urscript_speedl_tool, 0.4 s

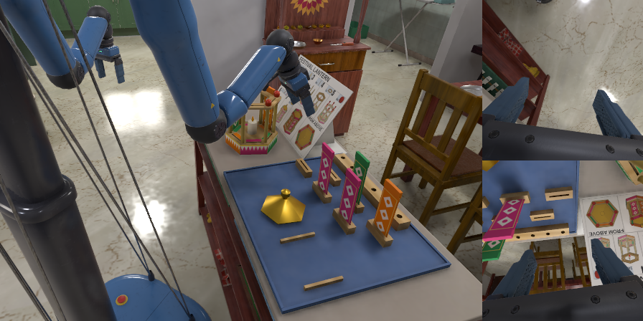R 207 450 955, 42 89 17, -38 0 93, 80. L -501 494 1259, 0 100 0, -87 0 49, 94. Base. Camera 1535, 2 57 82, 100 -3 0

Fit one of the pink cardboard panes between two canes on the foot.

speedl(in_tool([0.016, -0.221, 0.050, 0.07, -0.04, 0.15]), a=5) # right
rq_move(38) # right
speedl(in_tool([0.000, 0.000, 0.000, 0.00, 0.00, 0.00]), a=5) # left
rq_move(0) # left
set_base([0.000, 0.000, 0.000])
